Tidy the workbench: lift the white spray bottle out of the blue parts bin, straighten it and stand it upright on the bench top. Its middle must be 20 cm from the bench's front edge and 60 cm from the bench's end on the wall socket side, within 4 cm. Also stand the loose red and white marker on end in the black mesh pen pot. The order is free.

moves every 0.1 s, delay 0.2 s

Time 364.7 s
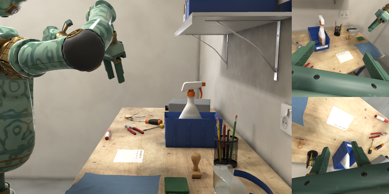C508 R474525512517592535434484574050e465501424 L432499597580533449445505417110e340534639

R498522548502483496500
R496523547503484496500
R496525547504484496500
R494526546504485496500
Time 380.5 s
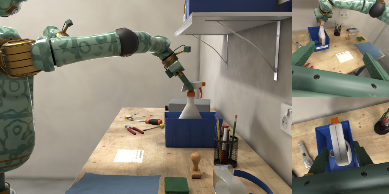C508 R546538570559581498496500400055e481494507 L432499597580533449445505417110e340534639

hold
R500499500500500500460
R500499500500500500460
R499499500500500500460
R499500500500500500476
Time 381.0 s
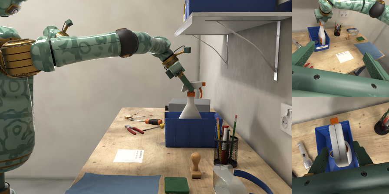C508 R546538570559580498496500400053e481494507 L432499597580532449445505417110e340534639

hold
hold
R498494500
R496484503
R493468507500499500500
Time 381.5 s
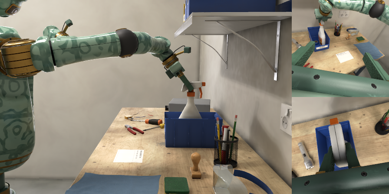C508 R546538570559580498496501400024e481494507 L432499597580532449445505417110e340534639

R487454511501496499500
R478448513501493498500
R469454513501490499500
R460466511501488499500e501483484
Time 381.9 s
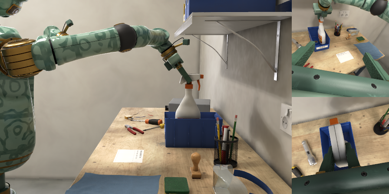C508 R543528573558581499499499400024e479488509 L432499597580533449445505417110e340534639

R451481508501488499500e503487479
R445492505501488500500
R443499501500488501500
R446508495500488500500
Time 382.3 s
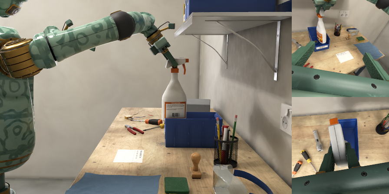C508 R527514578559580509516500401024e479479503 L432499597580533449445505417110e340534640

R453519487500489500500
R465531483499491500500
R478542485499495500500
R489541491
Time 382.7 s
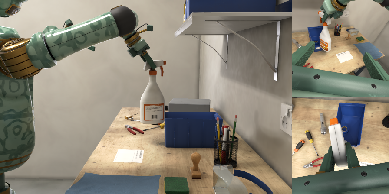C508 R504518576556580520533501406024e481478493 L432499597580532449445505417110e340534640

R495531496499500501500
R497517498e503512501
R497505498
hold
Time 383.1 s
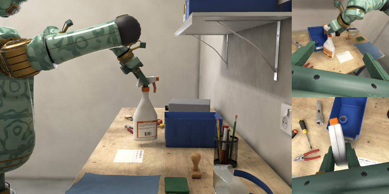C508 R499535572555580522537500407024e484486490 L432499597580533449445505417110e340534640

hold
hold
hold
hold
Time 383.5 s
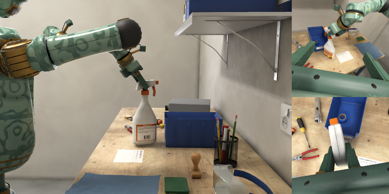C508 R499537572555581522537500407024e485488490 L432499597580532449445505417110e341534640

R499499499
R499502499
R499503499
R499503500
R498503500
R498503499
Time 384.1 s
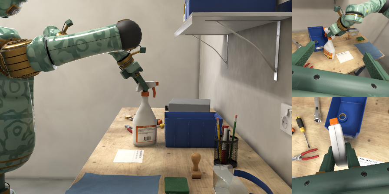C508 R499538572555581522537500407024e485489490 L432499597580533449445505417110e341534640

R499497499
hold
hold
hold
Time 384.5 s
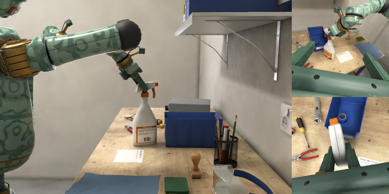C508 R498539572556580522537500407024e485489490 L432499597580532449445505417110e341534640

hold
hold
R499498499
R499499499
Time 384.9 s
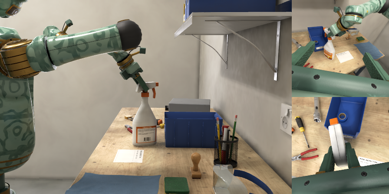C508 R499539572555581522537500407024e485489490 L432499597580532449445505417110e341534640

hold
hold
hold
R499498499
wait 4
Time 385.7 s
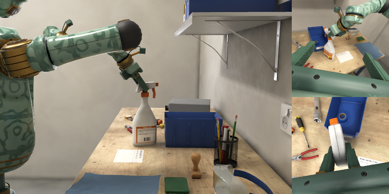C508 R499539571555581522537500407024e485489489 L432499597580532449445505417110e341534640

R499497499
hold
hold
R499499500500500500524
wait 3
R499499499500500500508
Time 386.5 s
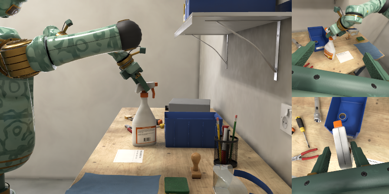C508 R499539571555581522537500407048e485489489 L432499597580532449445505417110e341534640

R495494498
R490487496500500500508
R484477494
R479469492500500500508
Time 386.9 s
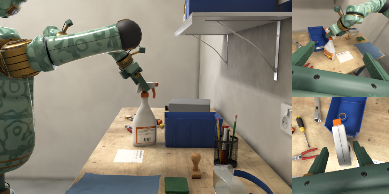C508 R498538571555581522537500407056e485488489 L432499597580532449445505417110e341534640

R478467492
R480470492500500500508
R484477494
R490485496
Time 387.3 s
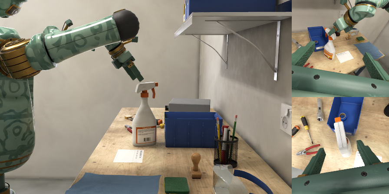C508 R490526568555580523537500407072e483480488 L432499597580532449445505417110e341534640

R496493498
hold
hold
hold
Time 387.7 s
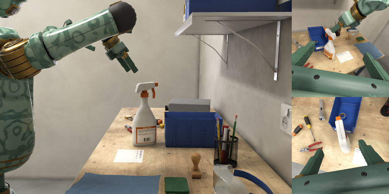C508 R485519566555580522538500407080e481476487 L432499597580532449445505417110e341534640

hold
hold
hold
hold
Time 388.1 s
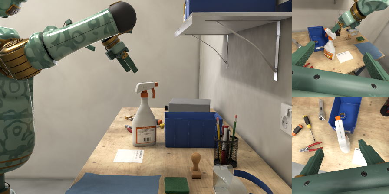C508 R485519566555580522537500407080e481476487 L432499597580532449445505417110e341534640

hold
hold
hold
hold
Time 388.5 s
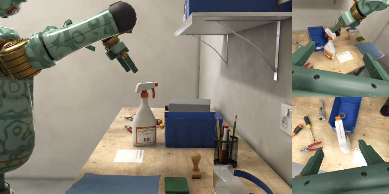C508 R485519566555581522537500407080e481476487 L432499597580532449445505417110e341534640

done
